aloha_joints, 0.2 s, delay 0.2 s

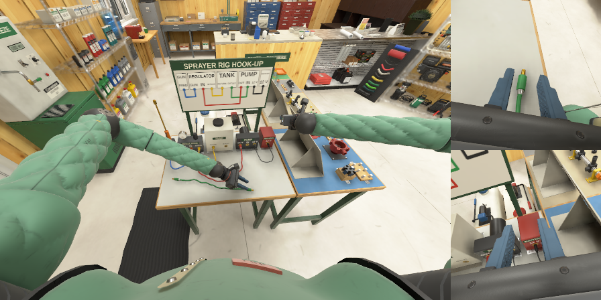R joints 87 67 -107 123 14 -55 -92, 793 -339 351, 87 0 -50, 0 -100 0, 34. L joints 78 23 -128 103 -3 7 -117, 560 -131 61, -15 -81 -56, -98 18 0, 34. Torso joints 927. Base. Head -1 48. Camera 144 -6 834, 66 -1 -75, -2 -100 0
[1.359, 0.408, -2.229, 1.798, -0.056, 0.123, -2.041, 0.30, 1.516, 1.161, -1.859, 2.145, 0.238, -0.957, -1.598, 0.31, 0.927, 0.000, 0.000, 0.000, -0.023, 0.837]

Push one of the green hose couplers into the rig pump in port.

[1.353, 0.404, -2.227, 1.791, -0.057, 0.123, -2.041, 0.30, 1.515, 1.160, -1.858, 2.145, 0.238, -0.959, -1.598, 0.31, 0.927, 0.000, 0.000, 0.000, -0.023, 0.836]
